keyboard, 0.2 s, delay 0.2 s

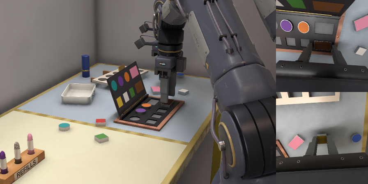R 95 426 1334, -1 100 0, 50 0 86, 24. L 92 423 1140, 0 100 0, 38 0 92, 51. Camera 1259, 1 34 94, 100 -2 0

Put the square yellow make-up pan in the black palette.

R> a3 r3 s43 q1 x4 L> a23 r6 s34 x7
